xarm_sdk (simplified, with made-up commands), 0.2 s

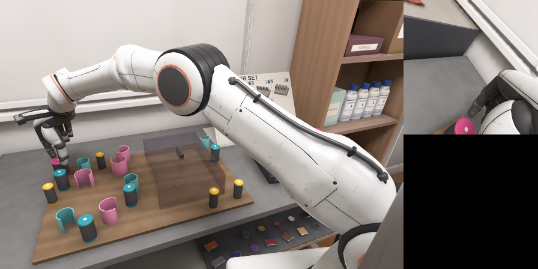R 608 660 86, 0 0 -100, 71 71 0, 31, tips 21 30 176, 21 104 178, 9 62 105, -14 58 93, -31 55 84. Base. Camera -115 283 540, 87 -12 -47, -13 -99 2
arm.set_servo_cartesian([607.8, 660.3, 86.2, -179.8, -0.2, 134.9])
arm.set_gripper_position(195)
arm.move_thumb(21.0, 30.1, 176.5)
arm.move_index(21.5, 103.6, 178.5)
arm.move_middle(9.2, 61.6, 104.9)
arm.move_ring(-14.0, 57.6, 93.3)
arm.move_little(-30.7, 55.1, 84.3)
base.move(0.0, 0.0, 0.0)

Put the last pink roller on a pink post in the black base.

arm.set_servo_cartesian([607.1, 660.2, 71.6, -179.9, -0.2, 134.9])
arm.set_gripper_position(194)
arm.move_thumb(21.2, 30.4, 176.5)
arm.move_index(21.4, 103.4, 178.4)
arm.move_middle(9.2, 61.7, 105.1)
arm.move_ring(-14.0, 57.6, 92.7)
arm.move_little(-30.4, 55.0, 84.3)
